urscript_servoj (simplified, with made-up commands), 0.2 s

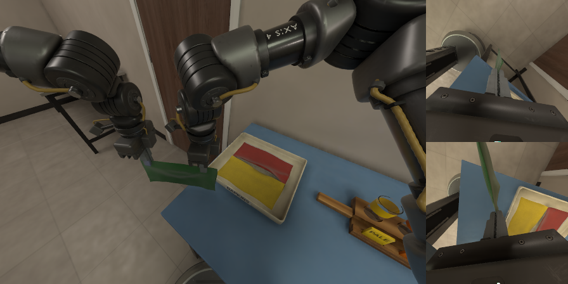R joints 125 -3 -101 109 -65 29 -58, 396 28 994, 0 0 -100, 99 -14 0, 2. L joints 128 31 -111 127 -70 26 87, 422 205 994, 0 0 -100, 99 -14 0, 2. Torso joints 643. Base. Head 0 43. Camera 134 0 1344, 73 0 -68, 0 -100 0
right: servoj([2.1861, -0.0530, -1.7690, 1.8959, -1.1423, 0.5062, -1.0050])
right: rq_move(250)
left: servoj([2.2370, 0.5429, -1.9298, 2.2196, -1.2289, 0.4486, 1.5129])
left: rq_move(250)
set_torso([0.643])
set_base([0.000, 0.000, 0.0000])
set_head([0.0013, 0.7499])

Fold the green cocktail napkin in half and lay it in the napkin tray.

right: servoj([2.1869, -0.0539, -1.7682, 1.8964, -1.1429, 0.5064, -1.0031])
right: rq_move(254)
left: servoj([2.2379, 0.5440, -1.9293, 2.2222, -1.2287, 0.4479, 1.5142])
left: rq_move(246)
set_base([0.000, 0.000, -0.1220])
set_head([-0.0015, 0.7497])
